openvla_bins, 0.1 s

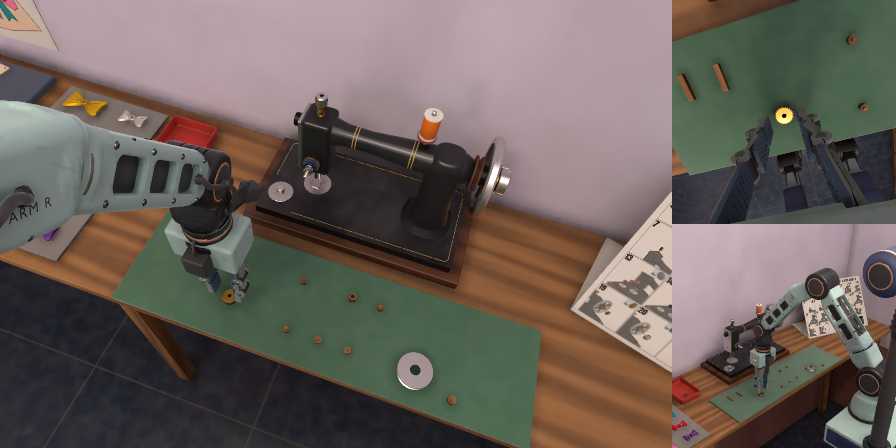R -175 98 750, -7 54 84, 94 31 -13, 34. Base. Camera 750, 6 -54 -84

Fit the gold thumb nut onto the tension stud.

128 129 130 128 128 128 62 128 128 128
